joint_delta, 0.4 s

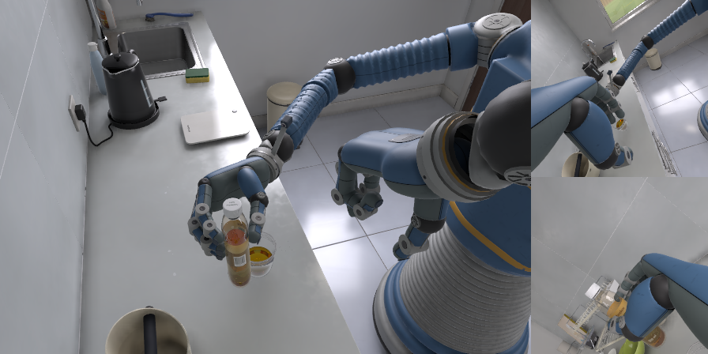R joints 71 25 106 77 19 3 -42, 894 107 1094, 11 99 -3, 99 -11 6, 41, tips 28 39 198, 37 107 200, 7 105 200, -22 103 194. L joints 128 41 68 71 -36 -80 -53, 689 255 1228, 0 0 -100, -16 99 0, 72, tips 27 -26 198, 42 -124 199, 11 -124 199, -18 -64 106. Torso joints 198. Camera 973 590 1702, -20 -70 -69, -96 28 0

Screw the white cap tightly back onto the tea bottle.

R593446344257542306570485t504550482i499472491m501485494r501496499 L500499500500500498501499t500500500i500499500m500499500r500500500
